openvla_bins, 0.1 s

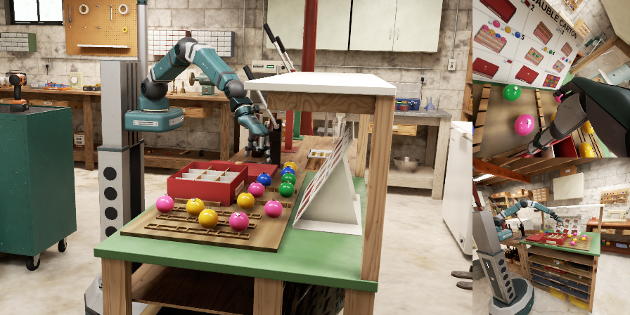R 71 -3 1574, -3 98 20, 57 18 -80, 72, tips 16 -12 123, 15 105 124, 6 43 75. Base. Camera 1308, 3 -98 -20

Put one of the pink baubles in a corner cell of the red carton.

128 135 129 127 128 126 142 128 133 128 128 123 128 128 128 128 128 128 128
